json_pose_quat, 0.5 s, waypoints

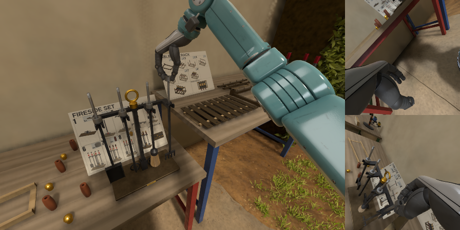R 700 -134 1069, 2 -1 -100, 71 70 0, 15, tips 15 31 124, 21 61 125, 4 61 125. L 95 420 483, 0 0 -100, -100 0 0, 49, tips 15 -15 124, 21 -79 126, 4 -79 125. Base. Head -15 31. Camera 242 -24 1200, 83 -23 -51, -26 -96 0
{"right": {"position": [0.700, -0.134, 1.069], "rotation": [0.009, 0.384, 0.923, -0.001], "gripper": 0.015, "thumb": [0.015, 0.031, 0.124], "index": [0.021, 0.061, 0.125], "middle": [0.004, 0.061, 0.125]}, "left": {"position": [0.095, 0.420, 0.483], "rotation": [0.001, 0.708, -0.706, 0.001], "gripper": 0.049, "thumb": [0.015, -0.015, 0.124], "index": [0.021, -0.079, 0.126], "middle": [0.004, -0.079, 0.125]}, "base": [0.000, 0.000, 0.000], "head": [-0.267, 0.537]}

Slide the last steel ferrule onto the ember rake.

{"right": {"position": [0.700, -0.134, 1.009], "rotation": [0.012, 0.391, 0.920, 0.000], "gripper": 0.001, "thumb": [0.016, 0.039, 0.122], "index": [0.021, 0.055, 0.123], "middle": [0.005, 0.059, 0.124]}, "left": {"position": [0.095, 0.419, 0.483], "thumb": [0.015, -0.014, 0.124]}, "head": [-0.253, 0.545]}
